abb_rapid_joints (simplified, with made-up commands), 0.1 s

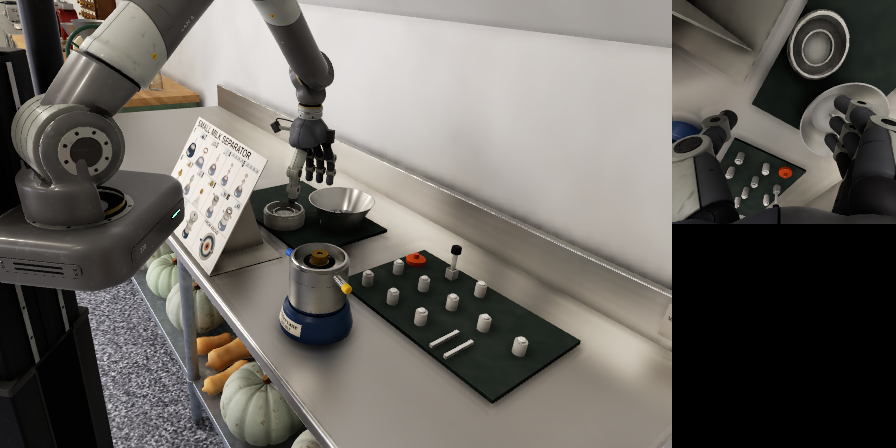R joints -51 39 15 95 -27 55 -16, 336 514 165, 0 1 -100, 30 95 0, 128, tips 0 -77 176, 30 74 179, 0 75 178, -30 74 178. Torso joints 915. Base. Camera 489 -637 620, -6 90 -44, 99 9 6
MoveAbsJ [-50.5,38.7,15.0,95.3,-27.1,55.3,-16.2], v10, fine, tool0;
g_MoveTo 128.4;
Set_thumb [0.0,-76.7,175.8];
Set_index [30.3,74.3,178.5];
Set_middle [0.0,75.0,177.9];
Set_ring [-30.3,74.4,177.8];
Set_torso [914.5];
Set_base [0.0,0.0,0.0];

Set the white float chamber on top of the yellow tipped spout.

MoveAbsJ [-54.7,41.8,16.1,91.1,-28.7,56.5,-16.0], v400, fine, tool0;
g_MoveTo 129.0;
Set_index [30.3,74.7,178.5];
Set_middle [0.0,75.1,177.8];
Set_ring [-30.3,75.2,178.4];
Set_base [-0.1,0.0,0.0];
